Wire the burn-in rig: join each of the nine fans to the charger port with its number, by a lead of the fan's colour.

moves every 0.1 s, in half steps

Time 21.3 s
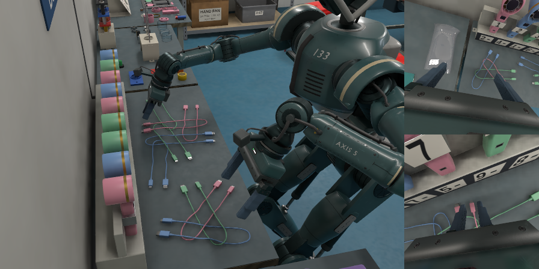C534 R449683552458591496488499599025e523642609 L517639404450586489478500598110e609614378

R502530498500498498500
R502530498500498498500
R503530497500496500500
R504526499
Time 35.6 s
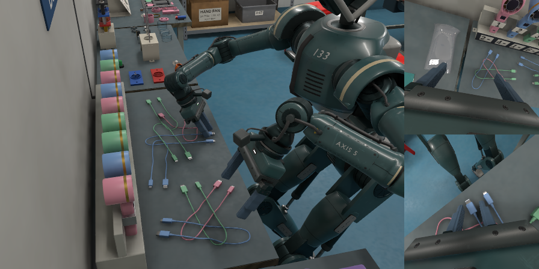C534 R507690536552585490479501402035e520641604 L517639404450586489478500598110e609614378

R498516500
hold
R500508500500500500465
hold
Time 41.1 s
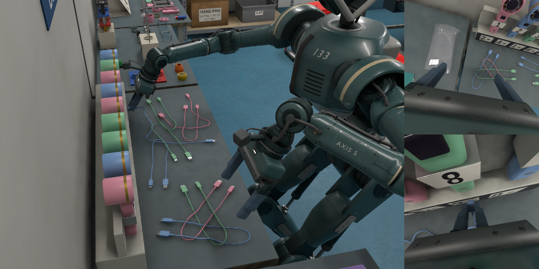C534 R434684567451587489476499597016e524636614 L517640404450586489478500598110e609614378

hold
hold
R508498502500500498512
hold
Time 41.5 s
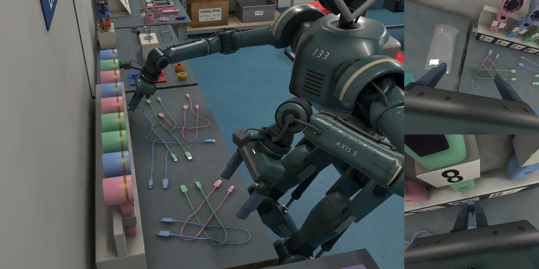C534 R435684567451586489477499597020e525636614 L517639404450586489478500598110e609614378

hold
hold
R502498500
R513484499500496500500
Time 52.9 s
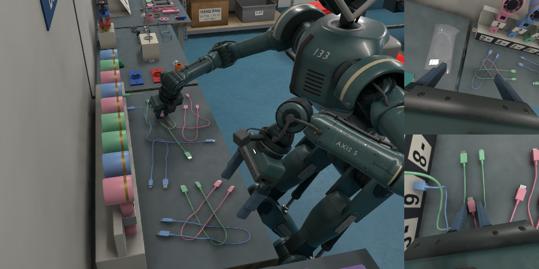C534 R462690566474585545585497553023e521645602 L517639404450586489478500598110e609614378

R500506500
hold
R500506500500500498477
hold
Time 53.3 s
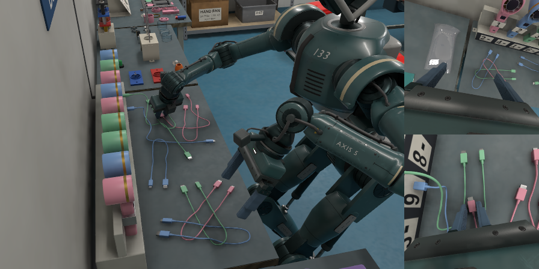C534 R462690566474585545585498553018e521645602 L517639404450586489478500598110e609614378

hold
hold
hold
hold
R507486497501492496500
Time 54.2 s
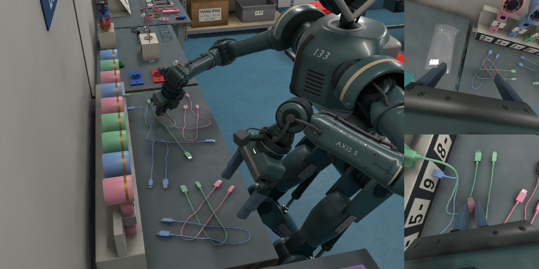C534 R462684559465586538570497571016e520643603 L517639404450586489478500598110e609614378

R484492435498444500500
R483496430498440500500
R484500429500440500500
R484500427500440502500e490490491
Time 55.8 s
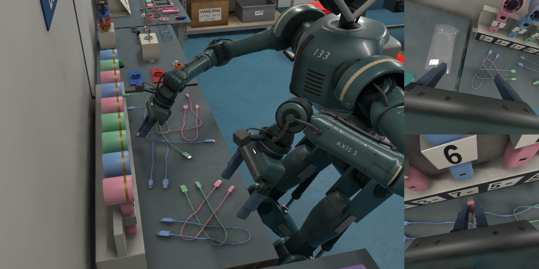C534 R449683524447584488476499597016e515640596 L517639404450586489478500598110e609614378

R484502500502502500500
R482502498
R484500498
R484500496
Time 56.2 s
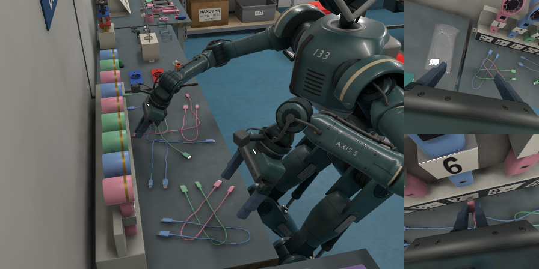C534 R446684524447584489477498597016e514640594 L517639404450586489478500598110e609614378

R481500496
R477500495
R472500496
R474500496
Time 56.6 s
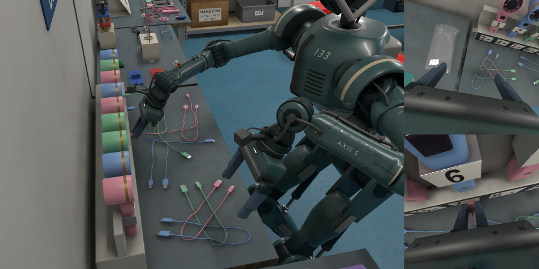C534 R444684523448585490477498597016e513640592 L517639404449586489478500598110e609614378

R482500498
R492500500
R503500503e503498513
R506500501
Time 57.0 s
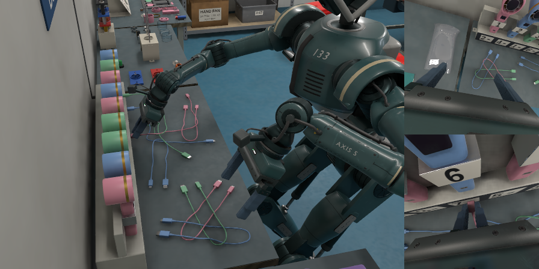C534 R444684523447584489477498597016e513640593 L517640404450586489478500598110e609614378

hold
hold
hold
R504500501500500500512
hold
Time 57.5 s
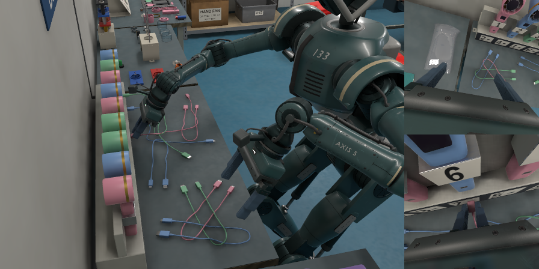C534 R444684523446584489477498597022e513640593 L517639404450586489478500598110e609614378

hold
hold
R502498500
R512484503500498498500
R523472499498494498507
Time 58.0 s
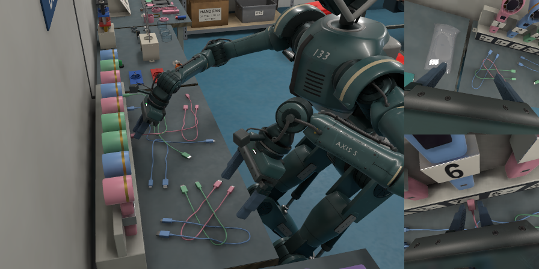C534 R445683524447584489476498597028e513639594 L517639404450586489478500598110e609614378

R528470476498484500500
R529478445500472498500
R527488416502460498500
R528496398502454498500
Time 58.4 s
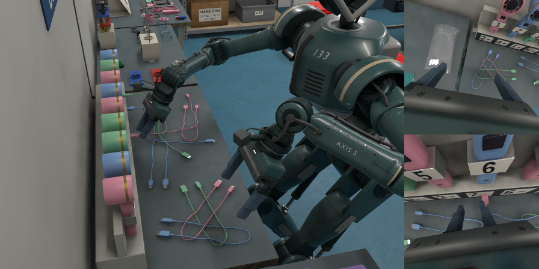C534 R451678514451585479459498591035e512638592 L517639404450586489478500598110e609614378

R529498392500450498500
R527498391501450496500e479490438
R528500394503452497500
R528500394502452498500
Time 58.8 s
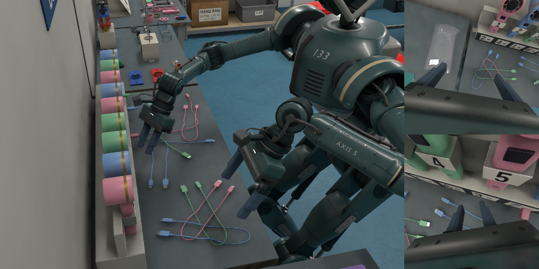C534 R457678491463586465430499571035e508637579 L517639404450586489478500598110e609614378

R529502402500454498500
R525506418500462498500
R518516440500476500500
R508522463500488500500
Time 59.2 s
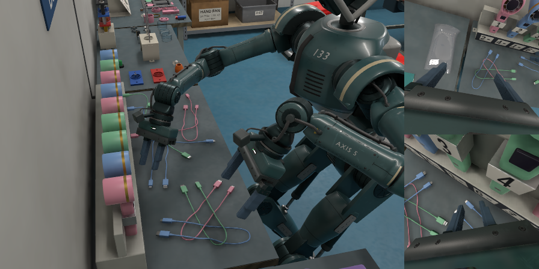C534 R462679474475587457413499550035e507637566 L517639404450586489478500598110e609614378

R502518482
hold
hold
hold
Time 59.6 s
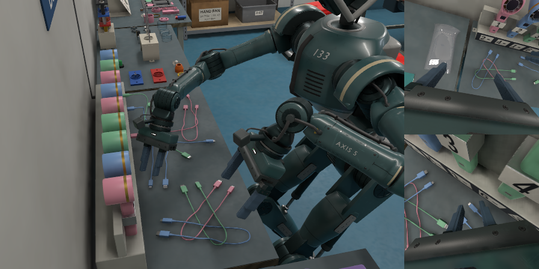C534 R462681472476587457412500548035e507638564 L517639404450586489478500598110e609614378

R500500502
hold
R500500502
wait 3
R500514500
R500528500
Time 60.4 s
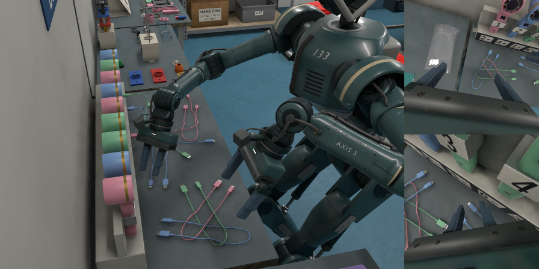C534 R462682472476587456413500548035e507638564 L517639404450586489478500598110e609614378

R500536500500498500500
R500536500
R500536500
R500532500502498500500
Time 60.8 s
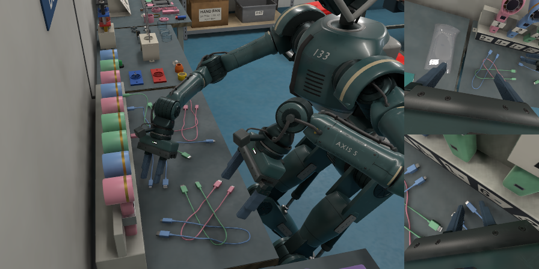C534 R462690472476587456412500548035e509641563 L517639404450586489478500598110e609614378

R500518500
hold
hold
R502504500500500500465
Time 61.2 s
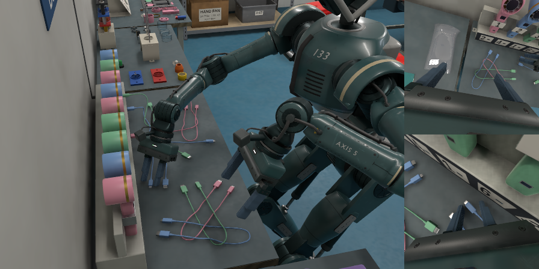C534 R462691472476587457412499547034e509642563 L517639404450586489478500598110e609614378

hold
hold
hold
hold
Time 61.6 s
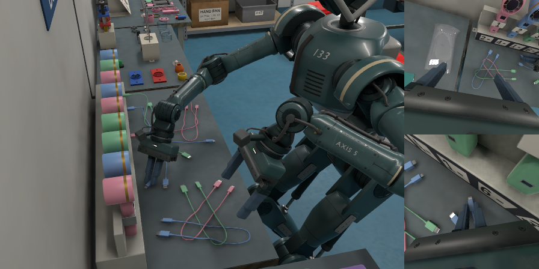C534 R462691472476587456412499547011e509642563 L517639404450586489478500598110e609614378

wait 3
R500486502500506500500
R499464504500512500500e490480506
R501434506500518500500
R503418513500522500500
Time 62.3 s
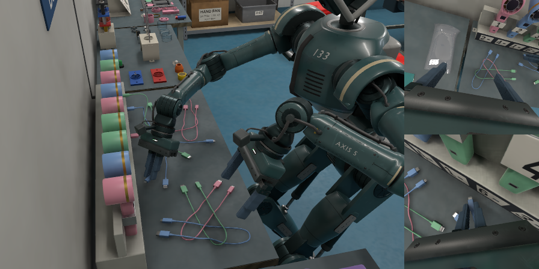C534 R462685473473587458415499553011e508639564 L517639404450586489478500598110e609614378

R503416533500530500500
R503426558500538500500
R503450585500540500500
R501474601500540498500
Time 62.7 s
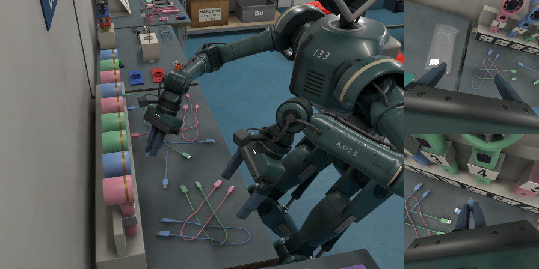C534 R463670484462586467431498573011e506634573 L517639404450586489478500598110e609614378

R496490608500538498500e511496578
R490498608500538500500e514494575
R479504608500538500500
R472510604500538498500
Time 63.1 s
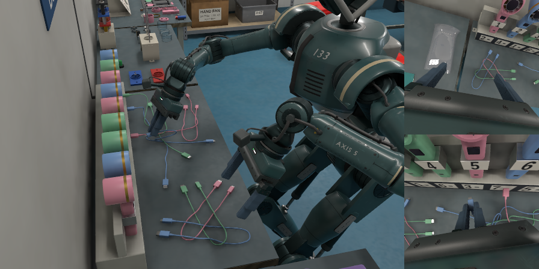C534 R461669506455586478454499589011e509634589 L517639404450586489478500598110e609614378

R470512596500536498500
R472510586500534500500
R474508562500522502500
R475506537502512502500
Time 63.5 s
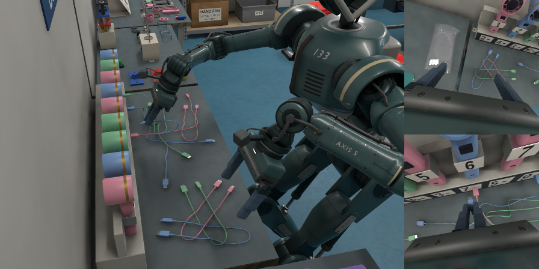C534 R455671523451586488475499597011e513635598 L517639404450586489478500598110e609614378

R484502515502504502500
hold
hold
R500500500
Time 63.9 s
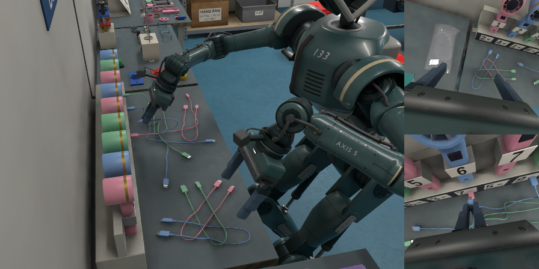C534 R453671525450586490477498597011e513635598 L517639404450586489478500598110e609614378

hold
hold
hold
R484498496
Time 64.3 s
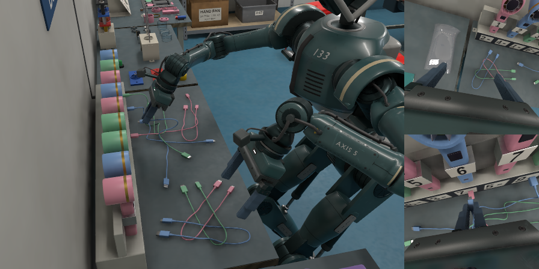C534 R453671525450586490477498597011e513634598 L517639404450586489478500598110e609614378

R469494493
R461492491
R461494491
R471496493
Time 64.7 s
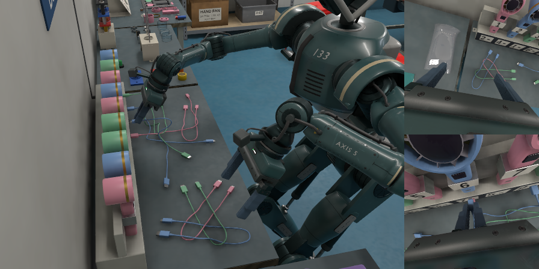C534 R446670524450586490477498597011e511634594 L517639404450586489478500598110e609614378

R479498495500500500500
R482498496
R482500496e492488490
R479500495e492490488
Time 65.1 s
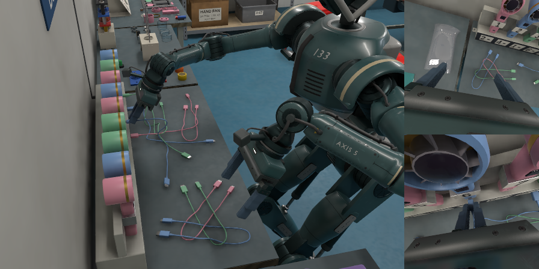C534 R443669523451587490477498597011e510632591 L517639404449586489478500598110e609614378

R472500496
R474500496
R482500498
R492500500
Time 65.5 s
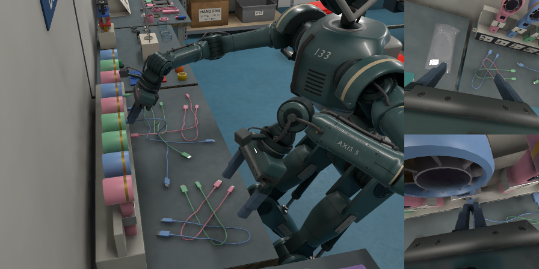C534 R442669523452587490477498597011e509632590 L518639404449585489478500598110e609614378

R502500502
R503500503
R504500501
hold
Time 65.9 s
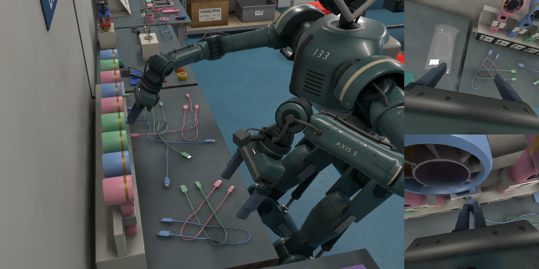C534 R442669523450586490477498597011e509632591 L517639404450586489478500598110e609614378

hold
hold
hold
hold
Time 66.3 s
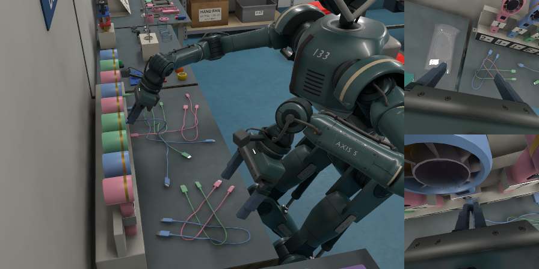C534 R442669523450586490477498597011e510632591 L517639404450586489478500598110e609614378

hold
hold
hold
hold
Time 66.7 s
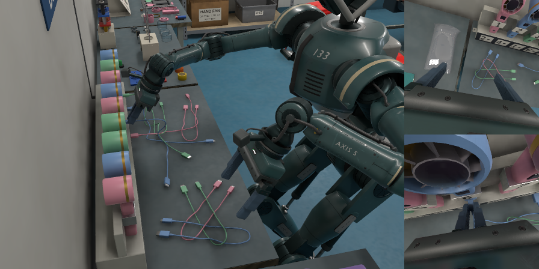C534 R442669523450586490477498597011e510632591 L517639404450586489478500598110e609614378

hold
hold
hold
hold
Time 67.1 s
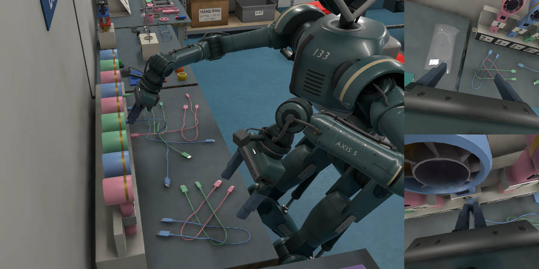C534 R442669523450586490477498597011e510632591 L517639404450586489478500598110e609614378

hold
hold
hold
R504500501500500498512
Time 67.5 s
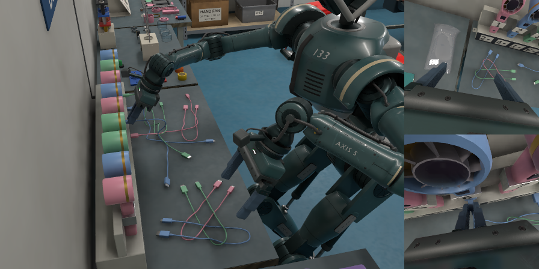C534 R442669523450586490477498597011e510632591 L517639404450586489478500598110e609614378

hold
hold
hold
R502498502 L500500500500500500460
